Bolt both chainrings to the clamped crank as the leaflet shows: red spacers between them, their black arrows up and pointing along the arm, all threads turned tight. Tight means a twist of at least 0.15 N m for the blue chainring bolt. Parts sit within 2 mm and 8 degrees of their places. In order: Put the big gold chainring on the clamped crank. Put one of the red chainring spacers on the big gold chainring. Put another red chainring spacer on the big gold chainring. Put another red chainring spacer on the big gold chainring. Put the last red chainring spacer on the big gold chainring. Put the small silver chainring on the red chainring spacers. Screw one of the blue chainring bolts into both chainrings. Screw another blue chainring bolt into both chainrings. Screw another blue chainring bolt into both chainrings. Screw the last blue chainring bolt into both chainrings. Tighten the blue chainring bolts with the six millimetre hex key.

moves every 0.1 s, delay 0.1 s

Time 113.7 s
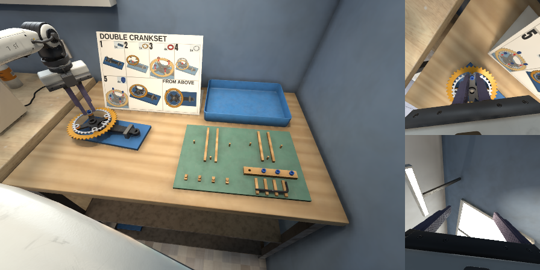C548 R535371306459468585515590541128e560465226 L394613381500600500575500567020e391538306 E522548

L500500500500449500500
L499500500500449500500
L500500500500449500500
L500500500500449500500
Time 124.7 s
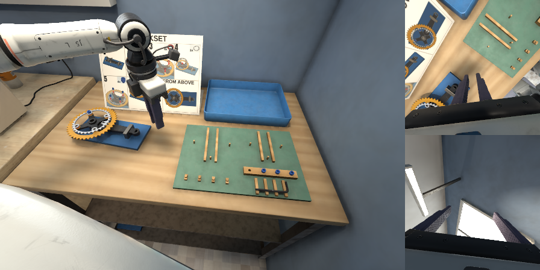C548 R535371306459468585515590541128e560465226 L470602352500600501564501423022e402533315 E522548

L550500481499485500500
L550500481500485499500
L549500481500485499500e537494513
L549500481500485499500
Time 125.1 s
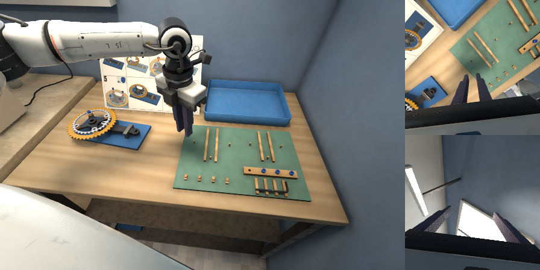C548 R535371306459468585515590541128e560465226 L489602344500600500578500438022e418532322 E522548

L550499482500485499500
L550500481500485499500
L550500481500485499500
L549500481500485500500
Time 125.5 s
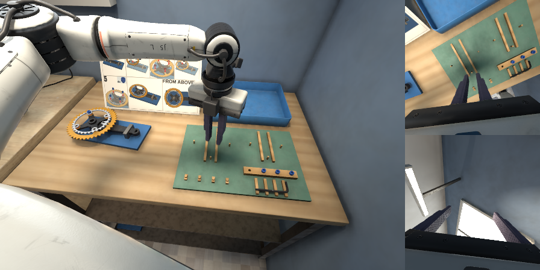C548 R535371306459468585515590541128e560465226 L514602335500600500592500460022e437530327 E522548

L549500481500485500500
L550500481500485499500
L549502482501485499500
L545505483501485499500
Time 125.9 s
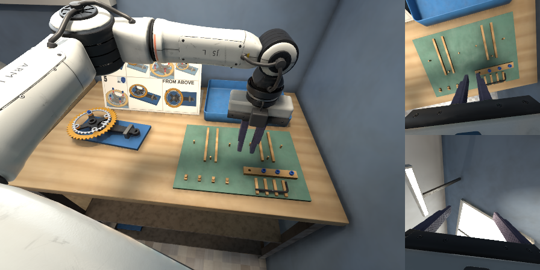C548 R535371306459468585515590541128e560465226 L536603326500600500599500483022e459530326 E522548

L534514487500486499500
L522523492500488499500
L511524497500491499500
L503519500501494499500e504506499
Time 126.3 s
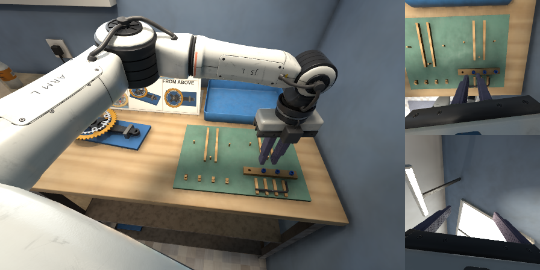C548 R535371306459468585515590541128e560465226 L550610321500600500600500503022e475534322 E522548

L500512500
L500505500500499500500
L500502500
L500501500
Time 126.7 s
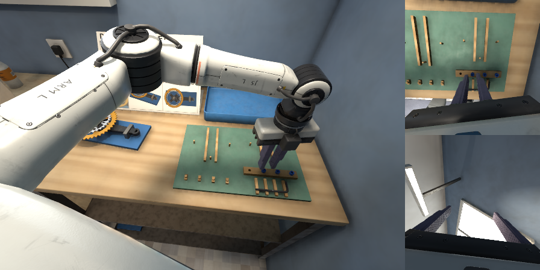C548 R535371306459468585515590541128e560465226 L550614321500600500600500508022e476536322 E522548

L500501500
hold
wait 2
L500507500
L500514500
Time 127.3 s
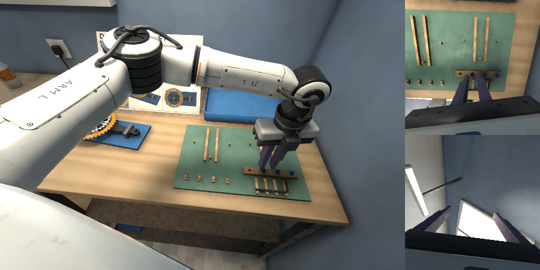C548 R535371306459468585515590541128e560465226 L550615321500600500600500508022e476536322 E522548

L500516501
L500513501
L500508500
hold
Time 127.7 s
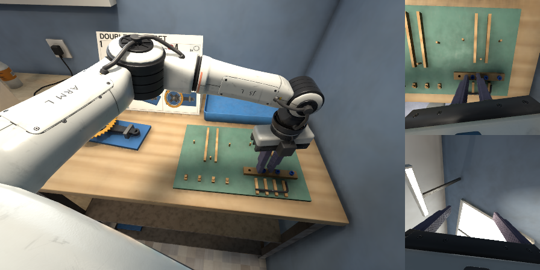C548 R535371306459468585515590541128e560465226 L550621321500600500600500508022e477539321 E522548

L500501500
L500500500499500499484
hold
L500500500500500500500
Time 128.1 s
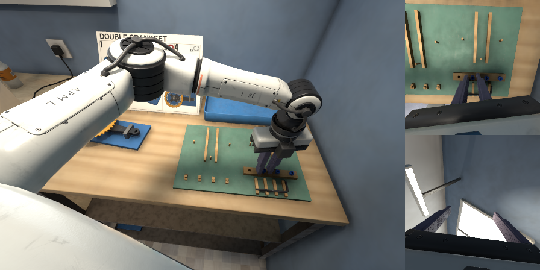C548 R535371306459468585515590541128e560465226 L550622321500600500600500508022e476540322 E522548

hold
hold
L500500500
hold
hold
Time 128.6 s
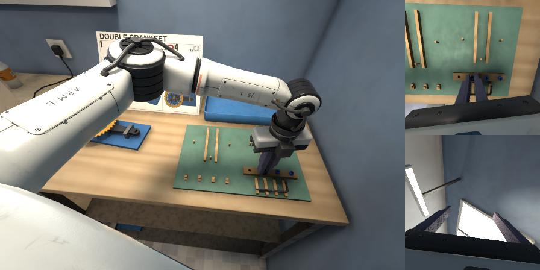C548 R535371306459468585515590541128e560465226 L550622321500600500600500508011e476540322 E522548

L500490500
L499478500
L493467502
L485462504500499500500
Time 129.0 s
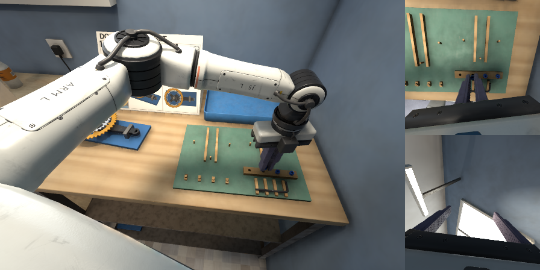C548 R535371306459468585515590541128e560465226 L550615321501600500600499508011e475537322 E522548

L476468506500493500500
L467479508499487501500
L459488511499484501500
L453495512499483501500
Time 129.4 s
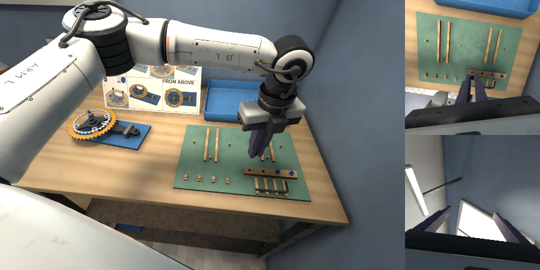C548 R535371306459468585515590541128e560465226 L538603324501600500598499521011e464530325 E522548

L450499513500483501500
L450499513500483501500
L450500513499484501500
L450500513499484501500e453497494
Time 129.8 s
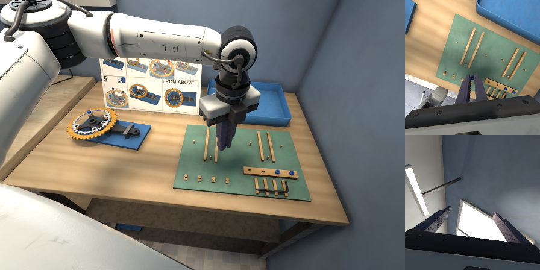C548 R535371306459468585515590541128e560465226 L516602330501600501589499546011e443528327 E522548

L450500513500483501500
L450499513500483501500
L449500513499484501500
L450499513500484500500
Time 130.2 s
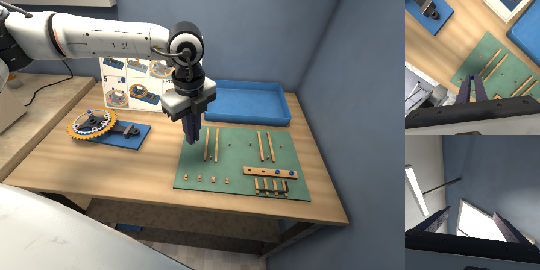C548 R535371306459468585515590541128e560465227 L493602336500600500574500567011e422528324 E522548

L450499513500484500500
L450499513500484501500
L450500513500483501500
L450500513500483501500e469503477
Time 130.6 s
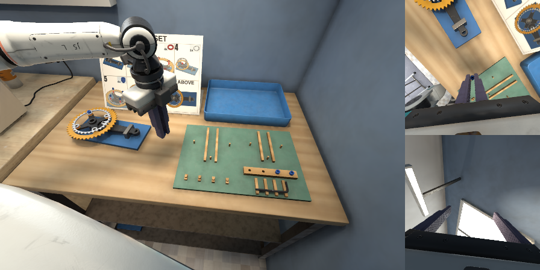C548 R535371306459468585515590541128e560465227 L471601342501600500555499584011e403530315 E522548

L450499514500484501500
L450499514500484501500
L450500513500484501500
L450500513500484501500
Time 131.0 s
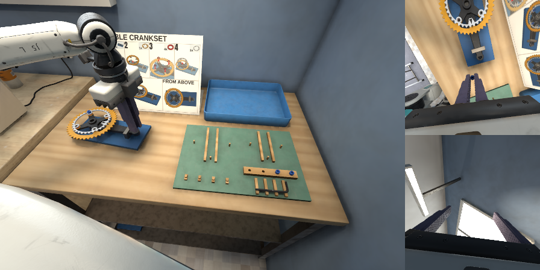C548 R535371306459468585515590541128e560465226 L448601348500600500531500595011e389533304 E522548

L450499513500483500500
L450499513500483500500
L450500513500484501500
L451500513500484501500
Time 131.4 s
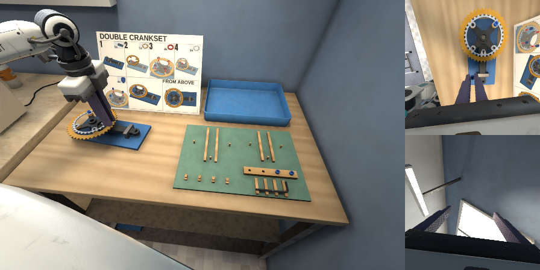C548 R535371306459468585515590541128e560465226 L426601354501600500506500600011e381536294 E522548

L457502512500483501500
L465506509500484501500
L480509505501487501500
L493509502501491501500
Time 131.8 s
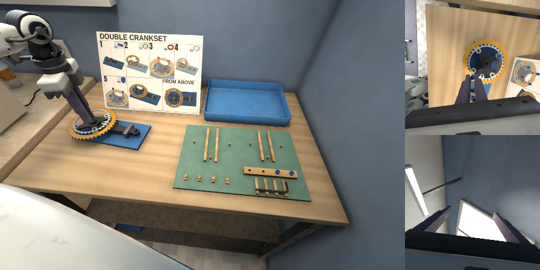C548 R535371306459468585515590541128e560465226 L409602358500600499484501599011e379538290 E522548

L499507500500495501500
L501504500
L501503500
hold
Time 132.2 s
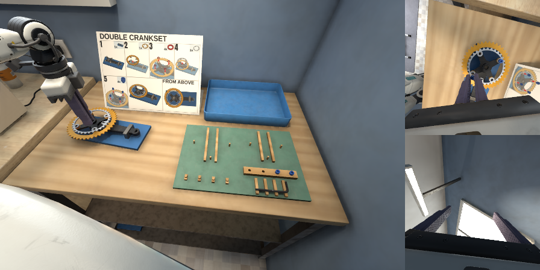C548 R535371306459468585515590541128e560465226 L408605359499600500475500597011e378538290 E522548

hold
L500500500
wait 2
L500506501
L500512501
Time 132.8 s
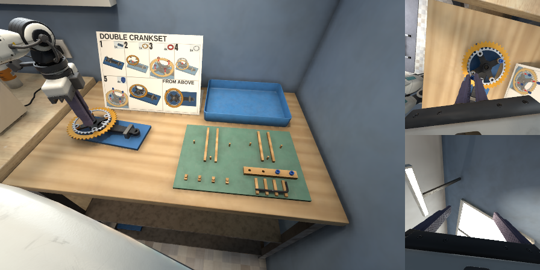C548 R535371306459468585515590541128e560465226 L408606359500600500475500597011e378538290 E522548

L500513501
L499510501
L500507500
L500504500
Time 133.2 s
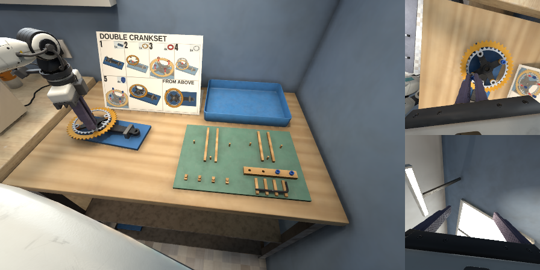C548 R535371306459468585515590541128e560465226 L407611359499600500475500597011e379538290 E522548

L500503500
L500503500
hold
hold
hold
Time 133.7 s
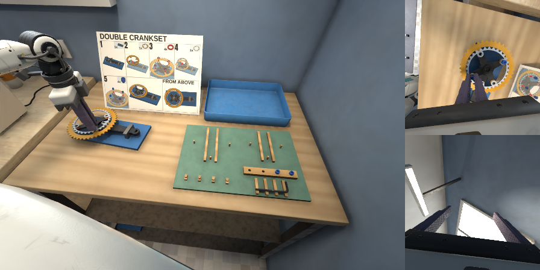C548 R535371306459468585515590541128e560465227 L407612359499600500475500597011e379539290 E522548

L500502500500522500500
L500502500500543500500
L500502500500550500500
L500502500500551500500
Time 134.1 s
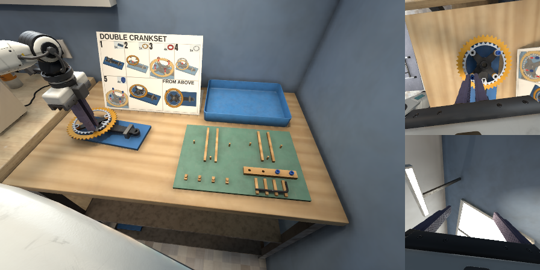C548 R535371306459468585515590541128e560465227 L407612359499600500517500599011e379539290 E522548

L500502500500551500500
L500502500499551500500
L500502500499551500500
L500502500500551500500e500497500
